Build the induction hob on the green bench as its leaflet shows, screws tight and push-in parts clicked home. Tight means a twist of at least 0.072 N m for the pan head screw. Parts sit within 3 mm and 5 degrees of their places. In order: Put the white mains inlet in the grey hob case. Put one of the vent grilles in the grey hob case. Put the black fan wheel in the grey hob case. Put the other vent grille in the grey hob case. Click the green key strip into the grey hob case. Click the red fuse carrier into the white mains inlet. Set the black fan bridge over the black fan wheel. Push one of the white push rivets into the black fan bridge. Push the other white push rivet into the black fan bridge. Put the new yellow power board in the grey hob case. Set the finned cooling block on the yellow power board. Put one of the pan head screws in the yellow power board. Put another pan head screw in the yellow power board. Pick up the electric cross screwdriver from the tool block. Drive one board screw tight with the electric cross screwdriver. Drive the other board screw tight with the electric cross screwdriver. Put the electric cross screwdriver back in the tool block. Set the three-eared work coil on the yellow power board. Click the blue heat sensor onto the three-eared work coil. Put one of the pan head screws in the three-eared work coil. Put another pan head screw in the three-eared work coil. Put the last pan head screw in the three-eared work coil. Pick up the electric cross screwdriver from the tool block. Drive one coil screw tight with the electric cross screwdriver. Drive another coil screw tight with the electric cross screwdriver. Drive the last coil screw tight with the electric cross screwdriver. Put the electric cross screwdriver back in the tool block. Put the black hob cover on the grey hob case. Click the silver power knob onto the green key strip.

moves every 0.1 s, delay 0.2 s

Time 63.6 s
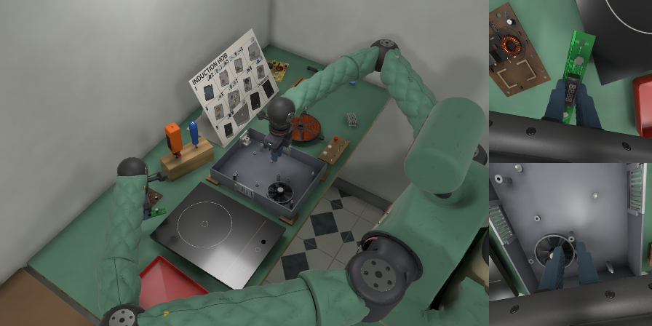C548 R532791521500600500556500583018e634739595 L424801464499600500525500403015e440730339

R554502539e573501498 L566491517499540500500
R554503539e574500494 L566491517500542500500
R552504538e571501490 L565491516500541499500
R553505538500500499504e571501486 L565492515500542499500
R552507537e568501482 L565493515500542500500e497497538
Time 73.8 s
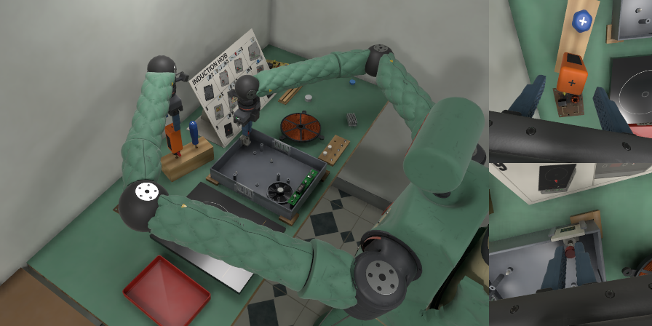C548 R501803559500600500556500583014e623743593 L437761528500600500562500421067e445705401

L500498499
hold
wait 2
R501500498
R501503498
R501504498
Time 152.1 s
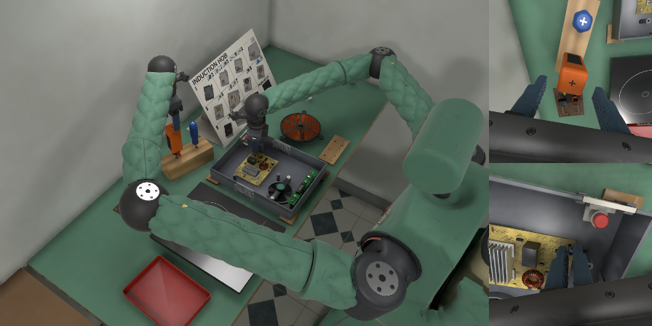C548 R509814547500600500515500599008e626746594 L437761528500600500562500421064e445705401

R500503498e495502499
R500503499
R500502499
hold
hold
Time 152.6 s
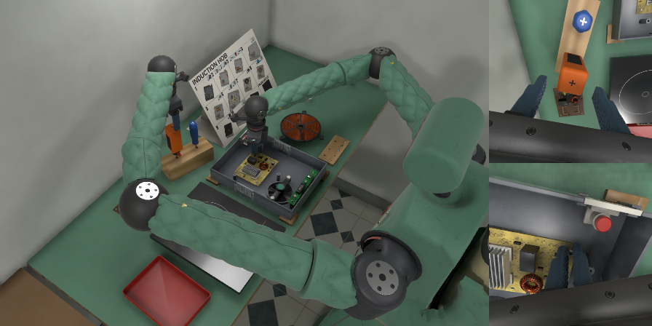C548 R509816547500600500515500599008e626747594 L437761528500600500562500421064e445705401

L501503498500501500500
R501498499500500500515 L502508498500502500500
R501498499500500500506 L502514498
L501518498
L500524498
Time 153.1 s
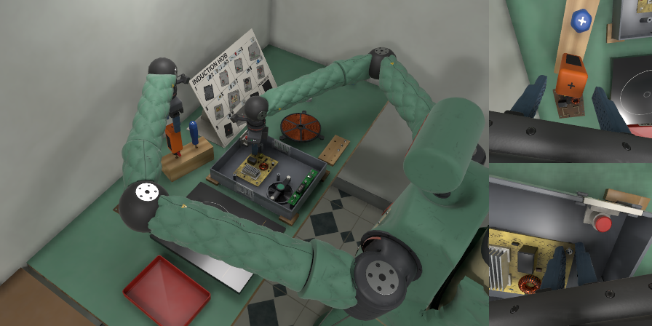C548 R509816548500600500515500599021e626746594 L437764528500600500560500420064e444706401

L500528498
L500529498
L500525499
L501519499
L501512499
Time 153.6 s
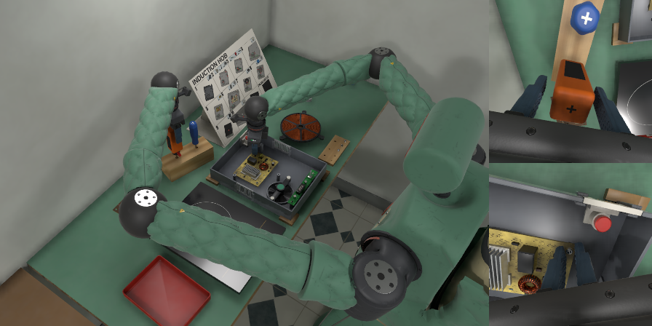C548 R509816547500600500515500599014e626747594 L437779528500600499560499420064e443714401

hold
L501501498
hold
L501499499500500500460
L500499499500500500460
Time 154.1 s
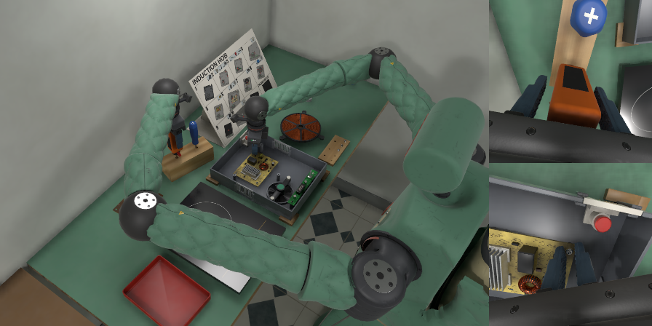C548 R509816547500600500515500599014e626747594 L437782528500600500560500420064e442715401

L500499499500500500460
L500498498500500500460
L501498498500500500490
L501498498500500500490
L501498499500500500490
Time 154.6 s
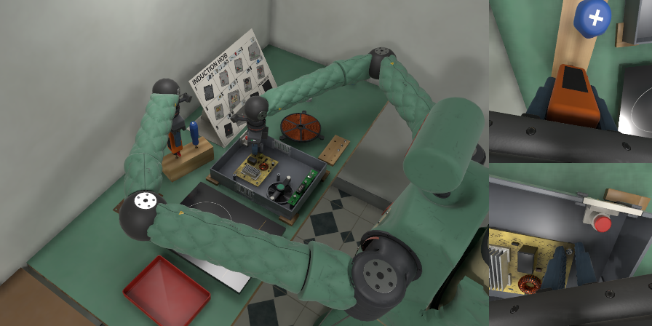C548 R509816547500600500515500599014e626747594 L437782528500600500560500420042e442715401

R500498499
hold
hold
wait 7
R500487499 L501486498
R500475499 L501475498e503493507
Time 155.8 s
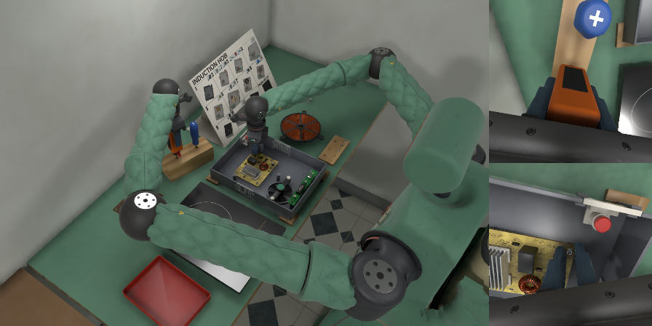C548 R509816547500600500515500599014e626747594 L437782528500600500560500420042e442715401

R501463498 L501464498e505485508
R503459500500503500505 L501459499e505487508
R511459510500510500500 L501456499e505489509
R521463522500518500500 L503458498e505488508
R534472535500527499500 L515459495e505485504
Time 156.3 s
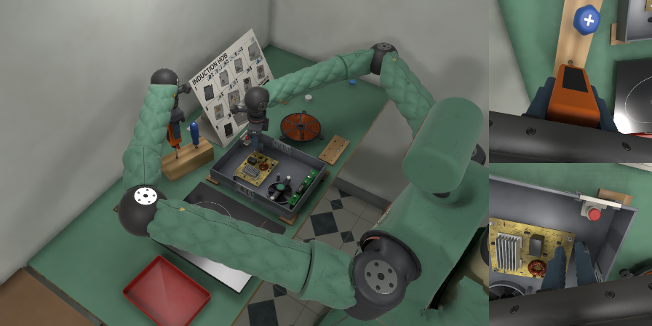C548 R509801548500600500518500598014e628739594 L437768528500600500560500420042e444707400

R543483542500534499508 L530461491500499500500e504485499
R548493548500541500500 L547470486e503487497
R548498547500543500504 L557481483500498500500e502490496
R547502548500545500500 L562491481e501494497
R546504547500545499503 L561495480500498500500e501495499
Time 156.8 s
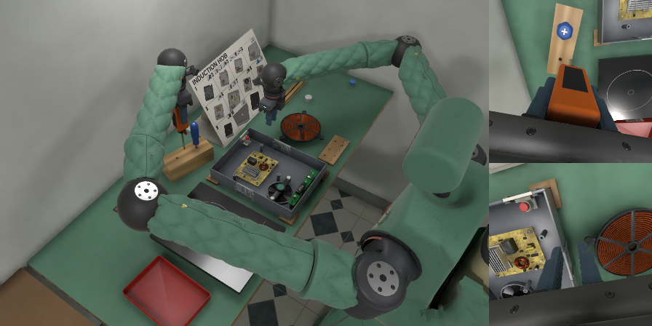C548 R528792568500600500568500573026e655736596 L452751524500600500561500421042e445698396

R545507547500544499500 L561499480499498499500e502496502
R545510546500541499500 L562500481499498499500e503495505
R543518543501536500500 L563503481500498500500e503496508
R538523537501530500503 L562505481500498500500e503497510
R525527525501521500500 L560513481e503501514
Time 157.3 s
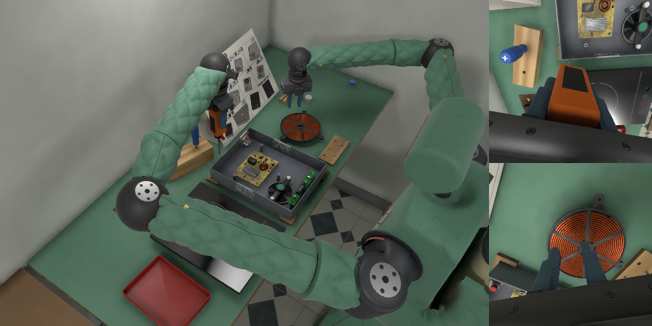C548 R552796593500600499600500504029e681738593 L484750515500600500564500423042e447693394

R513527513500513500500 L555521483500499499500e503505517
R503520503500506500500 L538532487500499499500e500512516
R500511500 L521540492e498519516
R499504498 L508537496e496521512
L503528497e497518510
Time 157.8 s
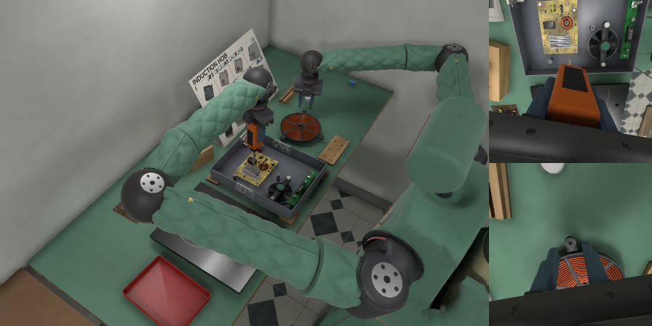C548 R561809603500600499597500476032e687741591 L509761508499600500566500424042e447695399

L501518498e498513508
L501510498
hold
hold
L500498499
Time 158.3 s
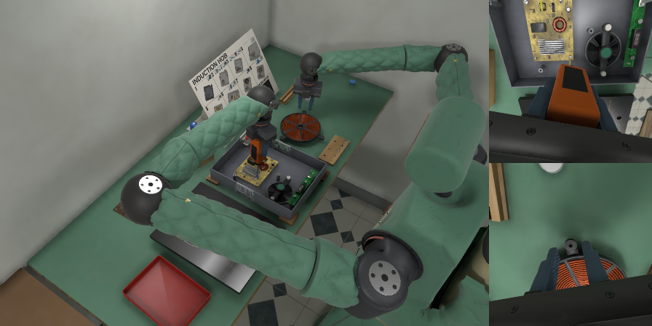C548 R561810603500600500597500476032e687741591 L511774508500600500566500424042e446700401

hold
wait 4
R499498498
hold
hold
R501498499
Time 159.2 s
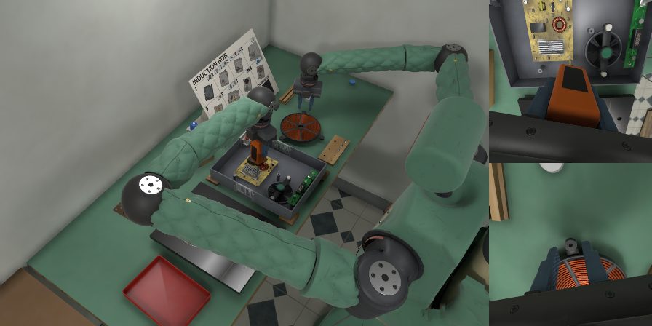C548 R561810603500600500597500476032e686741591 L510774508500600500566500424042e446700401

L500500499
L500505499
L500509499
L500509499
L500508499
L500507499
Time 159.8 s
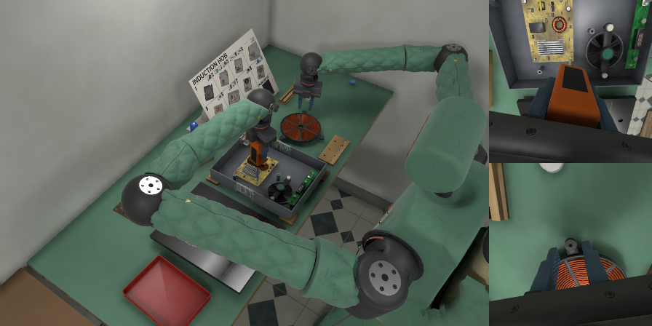C548 R561810603500600500597500476032e687741591 L510777508500600500566500425042e446702402

L500509498
hold
hold
hold
L500509499
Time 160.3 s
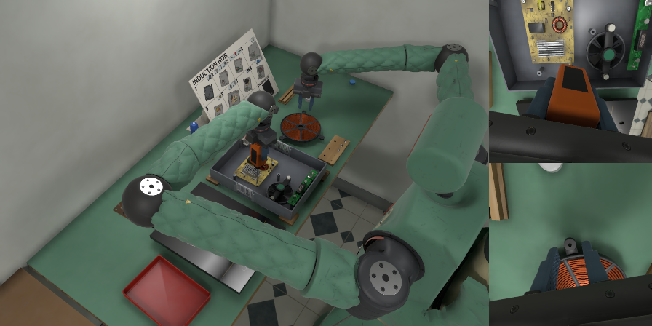C548 R561810603500600500597500476032e686741591 L510778508500600500566500425042e445703402

hold
hold
L500509498
hold
hold
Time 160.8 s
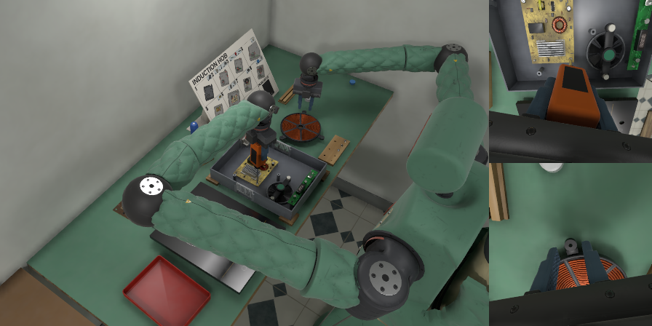C548 R561810603500600500597500476032e686741591 L510778509500600500566500425042e445703402

hold
L500509498
hold
hold
hold
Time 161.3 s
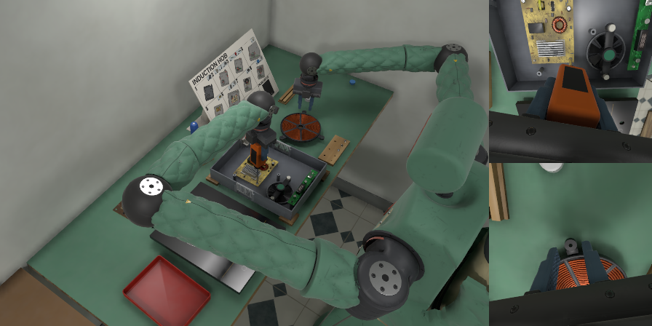C548 R561810603500600500597500476032e686741591 L510778509500600500566500425042e445703402

hold
hold
hold
L500508498
hold
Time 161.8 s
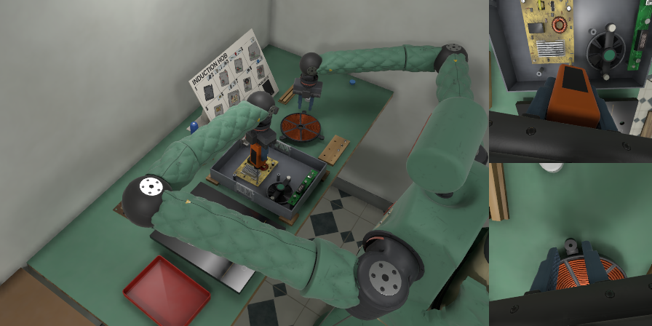C548 R561810603500600500597500476032e686741591 L510778509500600500566500425042e445703402

L500508498
L500507499500500500500
hold
hold
L500508498
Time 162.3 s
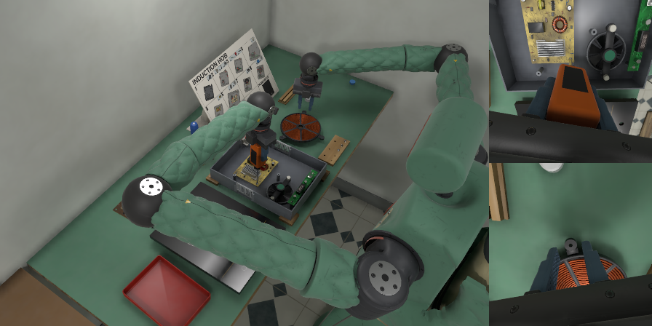C548 R561810603500600500597500476032e686741591 L510779509500600499567500426042e445703402

hold
hold
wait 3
L500504498500497500500
L500500498500494500500
L500498498500495500500
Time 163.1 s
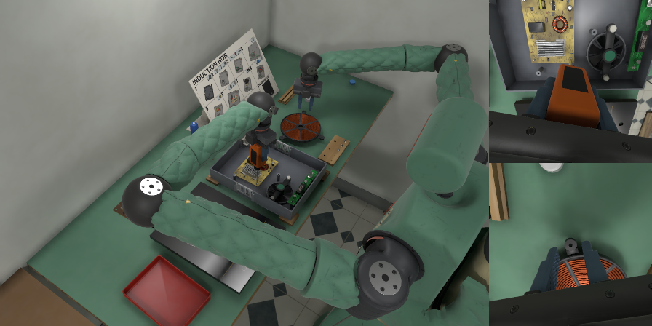C548 R561810603500600500597500476032e686741591 L510779509500600499567500426042e445703402

L501495498
L501492498
L501488498
L501481499e503492502
L500473499e504488501
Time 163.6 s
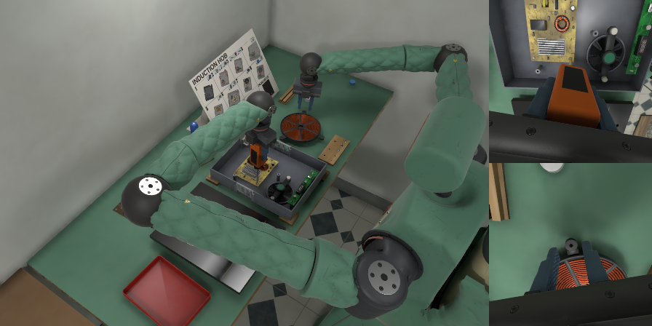C548 R561810603500600500597500476032e687741591 L510778508500600499571500430042e446702402

L500465499e504486500
L500462502e505487503
L499466517e508490516
L499473534500501500500e512494531
L499483552500503500500e516499546
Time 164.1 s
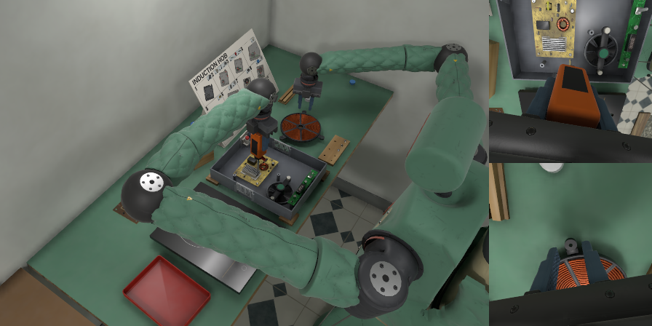C548 R561810603500600500597500476032e687741591 L510763510500600500571500430042e448694402

L499491561501504500500e519504553
L499499562501504500500
L499506557501503501500
L499518541501502501500
L499528523
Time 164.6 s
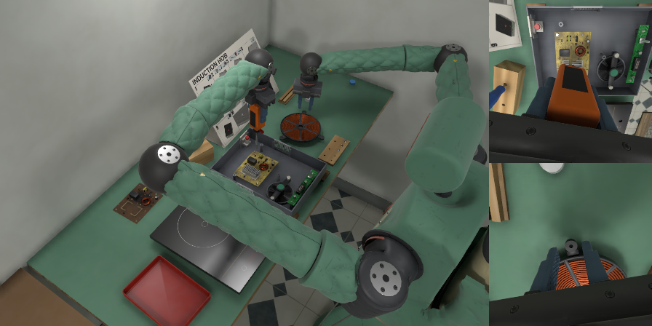C548 R561810603500600499597500476032e686741591 L509759541500600499567499426042e457695425

L499531507501501500500
L500527500
L500519498
L501511499
L501504499
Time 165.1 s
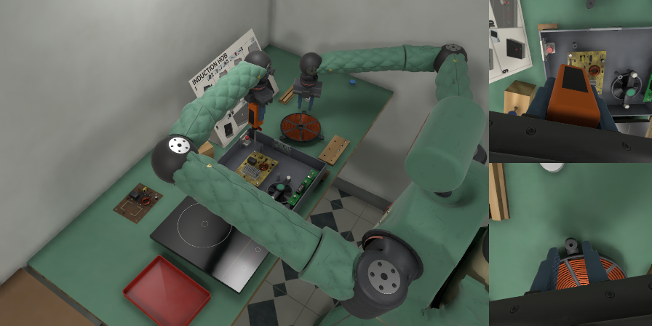C548 R561810603500600500597500476032e687741591 L509773547500600499566500425042e458703432

hold
hold
hold
hold
hold
L499498498
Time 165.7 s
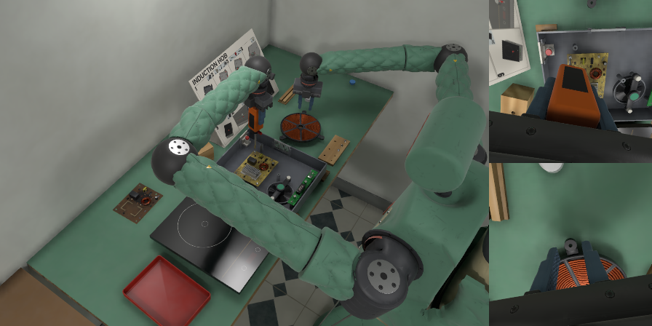C548 R561810603500600500597500476032e687741591 L509774547500600500566500425042e458704432

hold
hold
hold
L501502499
L501506499
L501508499
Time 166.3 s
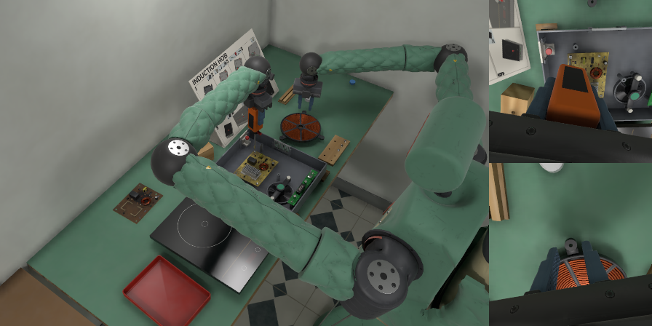C548 R561810603500600500597500476032e687741591 L508775547500600500566500425042e457704432

L501508499e502507507
L501508498e502507507
L500508498e502508507
hold
L499509499
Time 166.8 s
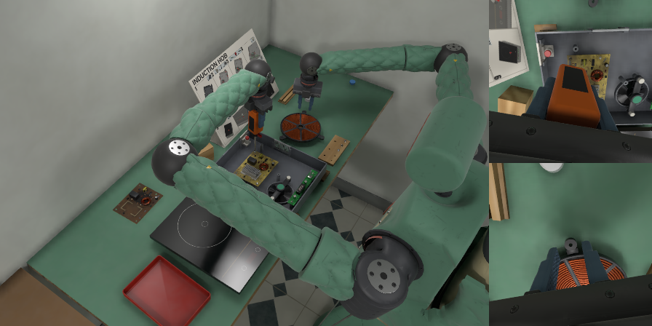C548 R561810603500600500597500476032e686741591 L509778547499600500566500425042e457705433

hold
hold
L500509498
hold
hold
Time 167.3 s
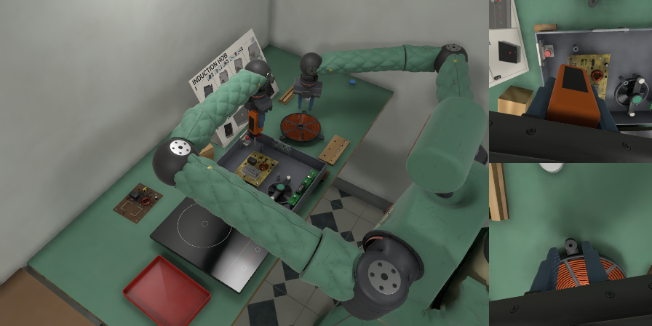C548 R561810603500600500597500476032e686741591 L509778548500600499566500425042e458705433

hold
hold
hold
hold
hold
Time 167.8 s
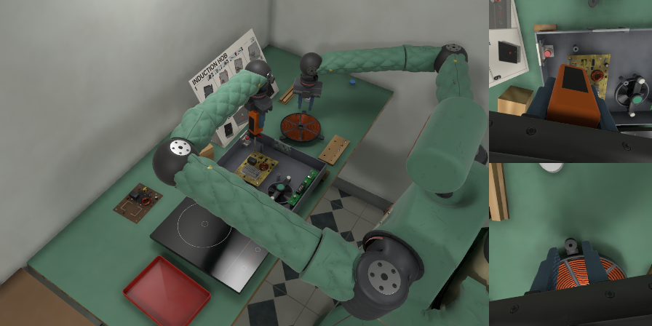C548 R561810603500600500597500476032e686741591 L509778548500600499566500425042e458705433

L500508498
hold
L500508498
hold
L499508498
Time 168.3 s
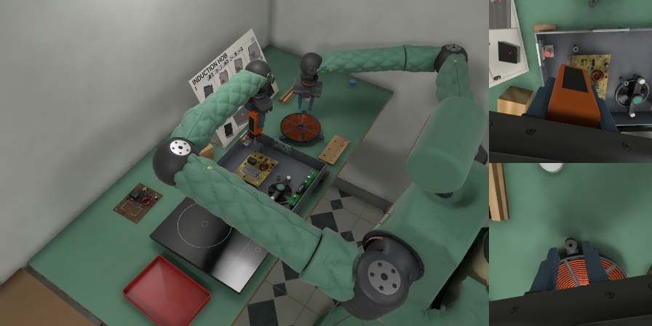C548 R561810603500600500597500476032e686741591 L509779548499600499566500425042e458705433

hold
hold
L500508498
hold
hold
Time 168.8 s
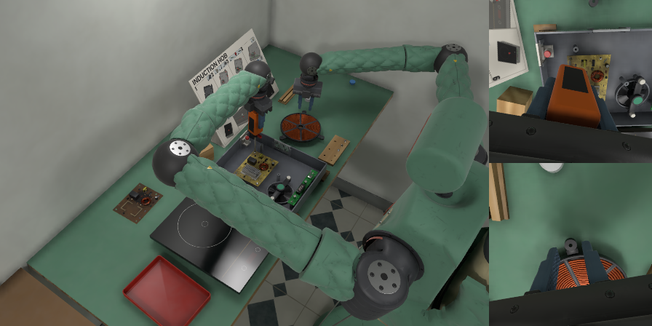C548 R561810603500600500597500476032e686741591 L509779548500600499566500425042e458705433

L500507498
hold
hold
hold
hold
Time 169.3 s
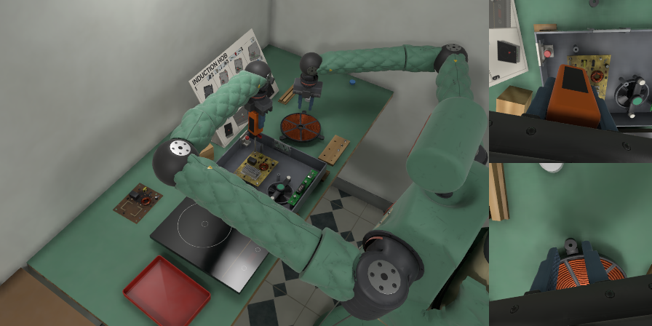C548 R561810603500600500597500476032e686741591 L509779548500600499567500426042e458705433

L500508498
hold
hold
hold
hold
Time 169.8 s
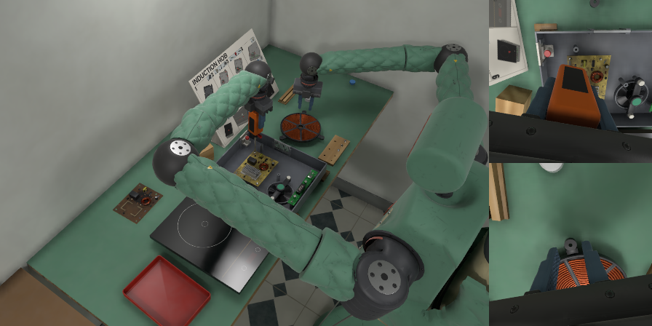C548 R561810603500600500597500476032e686741591 L509779548500600499567500426042e458705433

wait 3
L500509498
hold
hold
L500504498501497500500
L500500498501494500500
L500497498500495500500
L500495498500497500500
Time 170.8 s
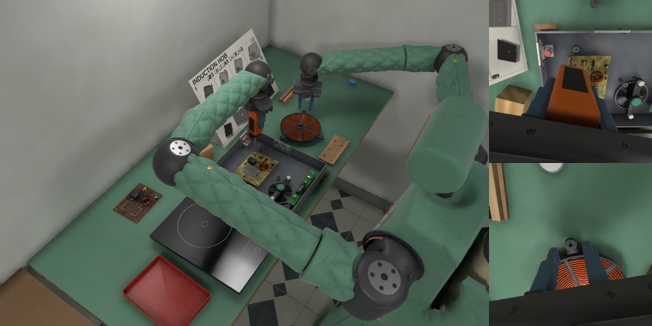C548 R561810603500600500597500476032e686741591 L509779547500600500570500428042e458705433

L500492498501499500500
L500488497
L500481497
L500474498
L500467499
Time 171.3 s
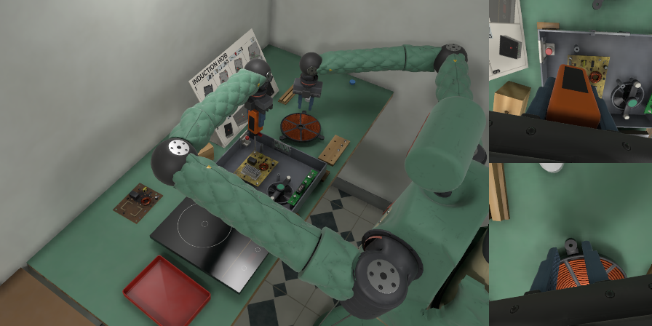C548 R561810603500600500597500476032e687741591 L509774547500600500572500430042e457703432

L500462498
L494460489500501500500
L486460478e495485481
L473468467500502500500e488490470
L461475461500503500500e484496463
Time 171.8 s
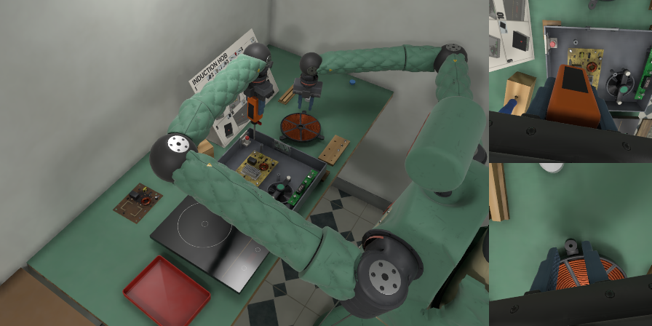C548 R561810603500600499597500476032e686741591 L506758543500600500571500429042e457695426

L452484462500503499500e482504461
L447488467500503500500e484507464
L444492474499503500500e486510470
L442494479499504500500e489511476
L440496486500504500500e491512482
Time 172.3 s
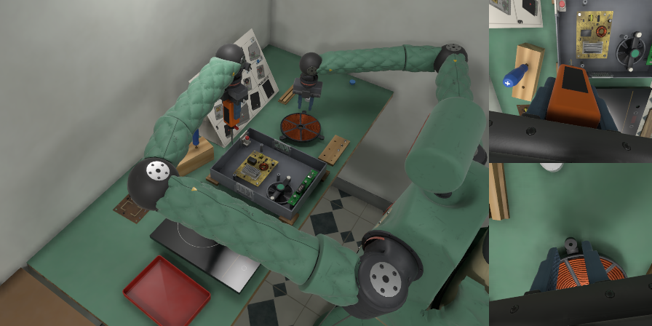C548 R561810603500600500597500476032e687741591 L482750526500600500567500426042e448694403

L439498491500504500500e493513489
L439501498500503501500e495514499
L439506504500503501500e497516507
L445514512501503501500e499518517
L454521515e501518523
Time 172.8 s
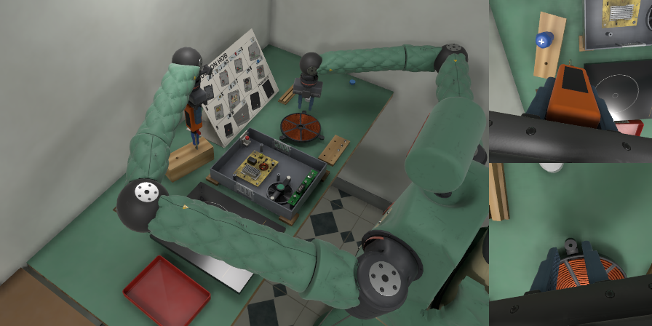C548 R561810603500600500597500476032e687741591 L451751523500600500562500422042e445699396

L472523511500501501500
L487521506500501500500
L498515502
L501509499
L501502499
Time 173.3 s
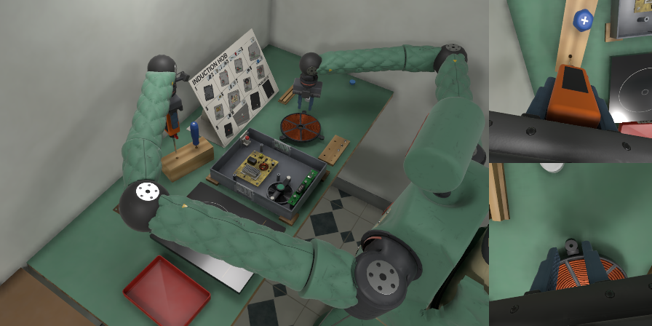C548 R561810603500600500597500476032e687741591 L437762528501600500560499420042e444706400

L500500499
hold
hold
hold
L501497498
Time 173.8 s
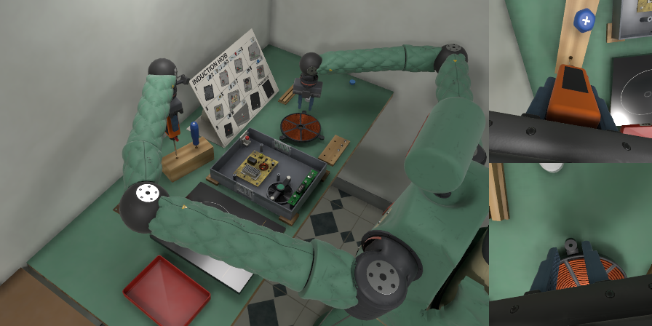C548 R561810603500600500597500476032e687741591 L437763528500600500560500420042e444707400

hold
L502497498
hold
hold
hold
L500501499
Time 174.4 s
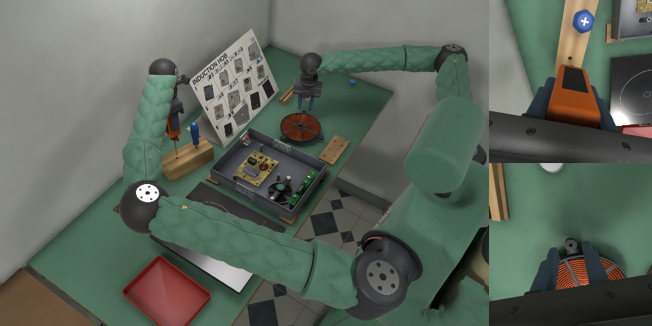C548 R561810603500600500597500476032e687741591 L437763528500600500560500420042e444707400

L499505499501499500500
L499512499
L500518498500499500500
L501526498
L500529498
L500525498
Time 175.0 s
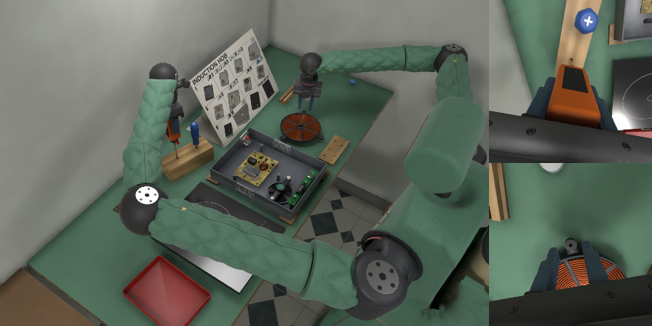C548 R561810603500600500597500476032e687741591 L437772528500600500561500421042e443711401

L500518498
L501511499
L501508499
hold
hold
